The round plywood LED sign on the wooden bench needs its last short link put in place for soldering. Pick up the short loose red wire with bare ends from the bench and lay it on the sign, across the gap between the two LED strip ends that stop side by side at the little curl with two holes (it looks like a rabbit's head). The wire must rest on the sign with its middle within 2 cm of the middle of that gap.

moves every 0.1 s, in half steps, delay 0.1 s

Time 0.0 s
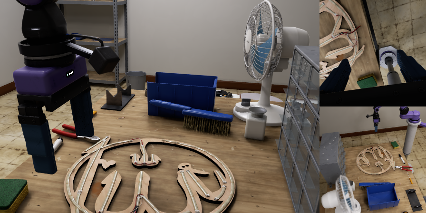C520 R466557355507600504470506405094e415452355

hold
R500502517
R501506542499500498500
R503510571499498496500
R502514593498496494500
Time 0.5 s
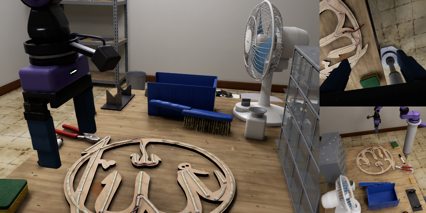C520 R466558364509600503471506404094e415452360

R502514604497494491500
R503514606498494488500
R505514605497492486500
R503514606496492484500
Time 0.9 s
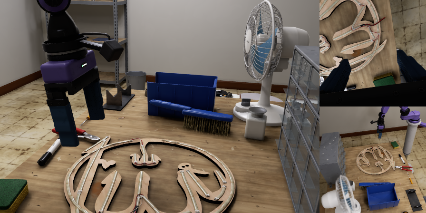C520 R467561387517599501476505403094e417452375

R503514606496492484500
R502514604496490484468
R502514604496488482500
R503516606498488482500
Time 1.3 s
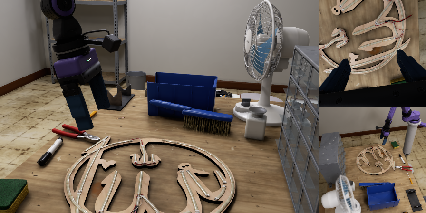C520 R468564410529596500485504401094e417455392

R503516606498488482500
R503516606498488482500
R503516606499488481500
R503516606499486479500
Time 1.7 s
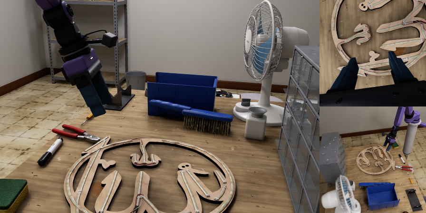C520 R468568433542591501495504400062e416459410

R503518606499484479500
R504518607501484480500
R504518607502484482500
R501520606500482483468
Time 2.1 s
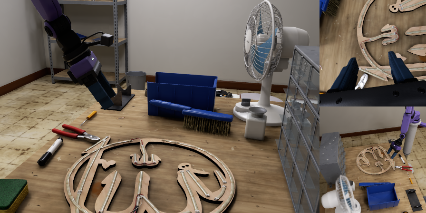C520 R469572456554584507508503400062e415468425

R501522606500482483500
R503524606503480484500
R501526606501478487500
R502530604502480489500
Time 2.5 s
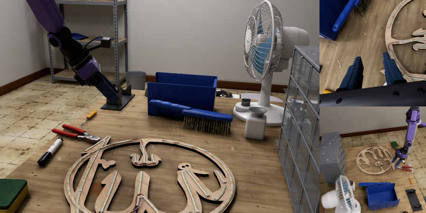C520 R469578480562577516523501403030e413479438

R502534604503478490500
R503538601501478491500
R502542591502478493500
R501546577502480495500
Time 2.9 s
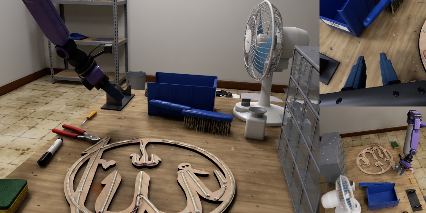C520 R469588504563572528540501408030e411493449

R504544552501484497500
R502538529500488500500
R502524512500494500500
R501510504
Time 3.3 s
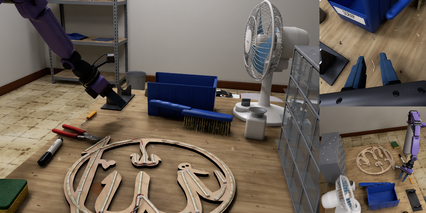C520 R469595510562572532546500411030e412503452

R500502500500498500500
hold
hold
R503510503
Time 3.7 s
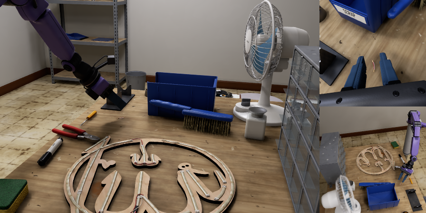C520 R469595510561572533547500412030e412503452

R510528509
R510538511500502500500
R507536506
R501528504
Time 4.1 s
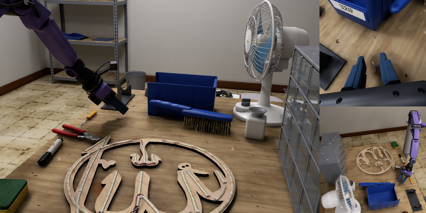C520 R471602511562572532546500411030e413511453

R501520502
R500514500
R502508499
R500504500
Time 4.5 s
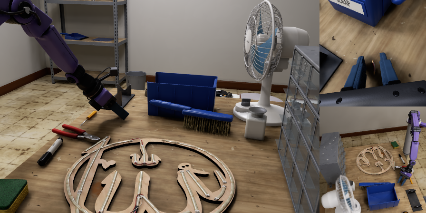C520 R471605511562572532546500411030e413514454

hold
hold
R500500500500500500476
hold
hold
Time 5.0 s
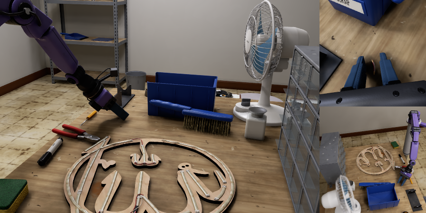C520 R471605511562572532546500411029e413515454

hold
hold
R502490499
R501476497
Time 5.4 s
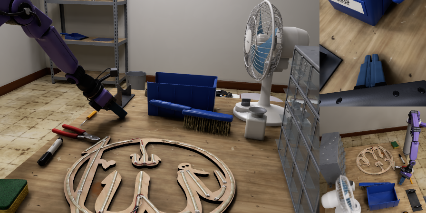C520 R471605511562572532546500411002e413514453

R508456486
R515436471
R523438457
R528456449
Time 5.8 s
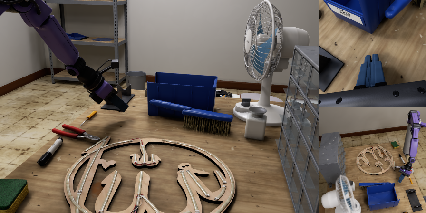C520 R473594507562572532546500411002e415501449

R523478457
R510492481
hold
hold
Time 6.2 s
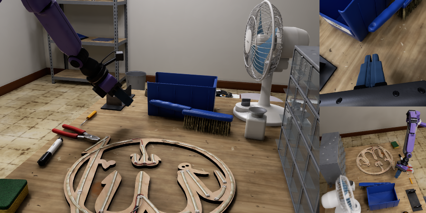C520 R477590500562572532546500411002e418497445

R513492476500502500500
R526482450500506500500
R541476425500508500500
R547476414500508500500
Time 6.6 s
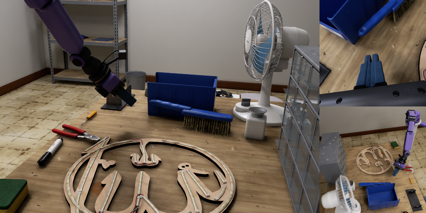C520 R482586491563572530543500410002e421493439

R554480403500510500500
R552486404500510500500
R554490403500508500500
R551492402500508500500
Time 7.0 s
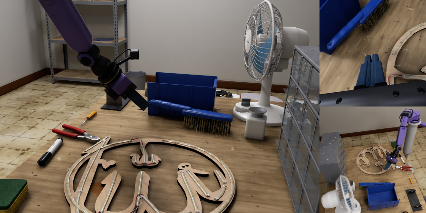C520 R494583470565572526537500407002e429488425

R553494401500510500500
R554500403500510500500
R554504403500508500500
R552510404500508500500
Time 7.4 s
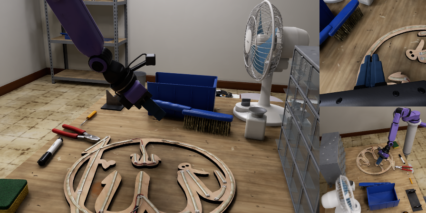C520 R505582448566572521531500405002e437487411

R552516404500508500500
R549524407500506500500
R543538420500506500500
R534550436500506500500
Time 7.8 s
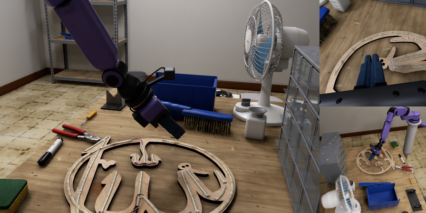C520 R516588428567572518525500403002e443493398

R521554460500504500500
R511554479500504500500
R504546492
R502534495
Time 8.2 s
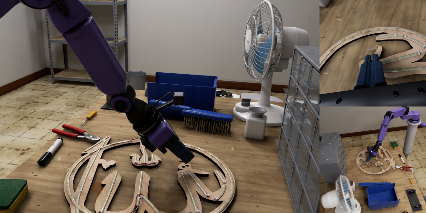C520 R519599422567572516523500403002e447503395

R502520499
R500512500
hold
hold
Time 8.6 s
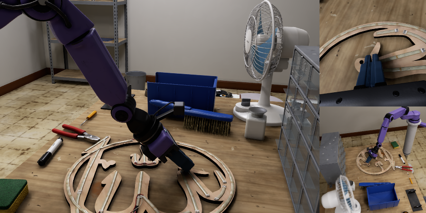C520 R519603422568572516523500403002e447506395

hold
R500500500500500500512
hold
hold
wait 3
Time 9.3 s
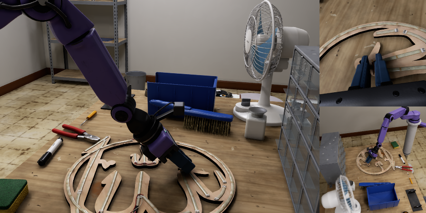C520 R519603422568572516523500403014e447506395

R498494501
R498482501
R496464500
R488446496
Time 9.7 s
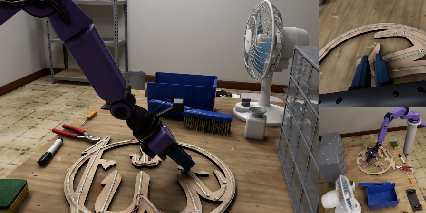C520 R518597422568572516523500403014e447502395

R476432494500500500540
R466424494500500500540
R465430492498502501540
R469448492498500501533
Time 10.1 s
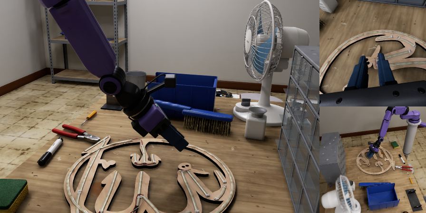C520 R512583421568572516522500403053e441486393

R479468495500500500500
hold
hold
R500500500
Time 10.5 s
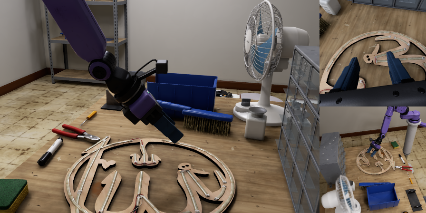C520 R510579420568572516522500403056e438482392

hold
hold
hold
hold
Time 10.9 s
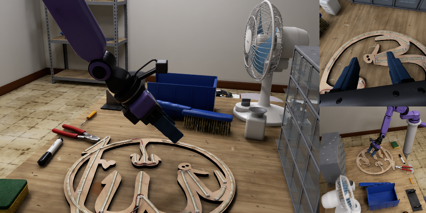C520 R509579420568572516522500403056e438482392

hold
hold
hold
hold
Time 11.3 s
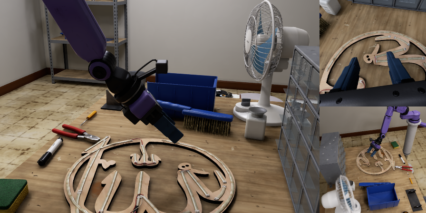C520 R509579420568572516522500403056e438482392

done
